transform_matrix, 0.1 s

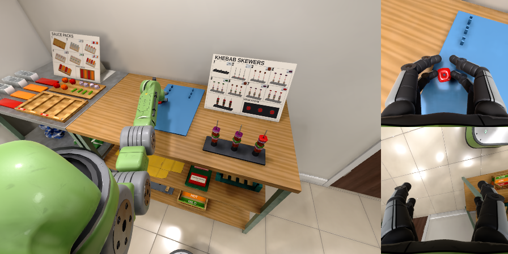R 369 -438 760, 0 0 -100, 0 100 0, 126, tips 18 -74 147, 18 74 147, -18 74 147, -18 -74 147. L 728 596 896, 60 38 -71, 53 -85 0, 14, tips 18 17 145, 18 -14 144, -18 -21 146, -18 21 146. Base. Head 29 46. Camera 103 39 1488, 61 33 -72, 48 -88 0
right matrix: -1.000 0.000 -0.001 0.369 0.000 1.000 0.001 -0.438 0.001 0.001 -1.000 0.760; gripper: 0.126; thumb: 0.018 -0.074 0.147; index: 0.018 0.074 0.147; middle: -0.018 0.074 0.147; ring: -0.018 -0.074 0.147
left matrix: 0.599 0.531 0.600 0.728 0.375 -0.848 0.375 0.596 0.708 0.001 -0.707 0.896; gripper: 0.014; thumb: 0.018 0.017 0.145; index: 0.018 -0.014 0.144; middle: -0.018 -0.021 0.146; ring: -0.018 0.021 0.146
base: 0.000 0.000 0.000
head: 0.498 0.801

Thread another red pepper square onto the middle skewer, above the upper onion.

right matrix: -1.000 0.000 -0.002 0.369 0.000 1.000 0.001 -0.438 0.002 0.001 -1.000 0.760
left matrix: 0.600 0.531 0.598 0.728 0.378 -0.848 0.373 0.595 0.705 0.002 -0.709 0.901; middle: -0.018 -0.014 0.144; ring: -0.018 0.015 0.144
head: 0.496 0.800
